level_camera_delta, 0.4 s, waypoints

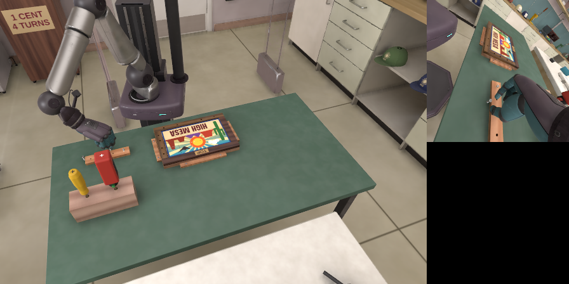R -395 784 728, 0 100 0, 100 0 -5, 8, tips 15 30 125, 16 63 125, 6 44 74, -10 40 66, -21 39 60. Base. Camera 1675, 0 73 69, 100 0 0

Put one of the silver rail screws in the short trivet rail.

R504514509500500500499t500499500i500500500m500500500r500499500l501500500 B500501500
